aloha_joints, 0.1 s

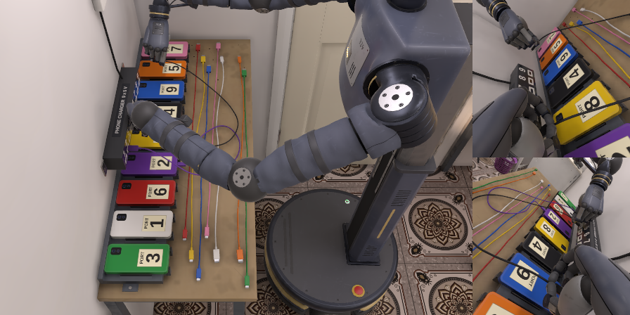R joints 53 26 -24 43 75 -90 -96, 634 -280 121, 11 5 -99, -1 100 5, 0, tips 18 41 107, 19 53 108, 7 45 62, -10 44 56, -22 42 51. L joints 59 13 -65 59 77 -50 -56, 654 -12 113, 27 -1 -96, -12 99 -4, 0, tips 18 -41 107, 19 -53 108, 7 -45 63, -10 -44 56, -22 -42 51. Torso joints 820. Base. Camera 368 805 1144, 2 -58 -82, -100 -3 0
[1.037, 0.225, -1.136, 1.025, 1.345, -0.881, -0.980, 0.00, 0.018, -0.041, 0.107, 0.019, -0.053, 0.108, 0.007, -0.045, 0.063, -0.010, -0.044, 0.056, -0.022, -0.042, 0.051, 0.927, 0.452, -0.415, 0.757, 1.302, -1.566, -1.676, 0.00, 0.018, 0.041, 0.107, 0.019, 0.053, 0.108, 0.007, 0.045, 0.062, -0.010, 0.044, 0.056, -0.022, 0.042, 0.051, 0.820, 0.000, 0.000, 0.000]

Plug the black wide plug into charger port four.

[1.054, 0.211, -1.154, 1.008, 1.319, -0.891, -0.965, 0.00, 0.022, -0.063, 0.091, 0.024, -0.033, 0.093, 0.007, -0.045, 0.063, -0.011, -0.044, 0.055, -0.022, -0.042, 0.050, 0.933, 0.449, -0.416, 0.743, 1.301, -1.565, -1.683, 0.00, 0.019, 0.052, 0.100, 0.021, 0.043, 0.102, 0.007, 0.045, 0.063, -0.010, 0.044, 0.056, -0.021, 0.042, 0.051, 0.820, 0.000, 0.000, 0.001]
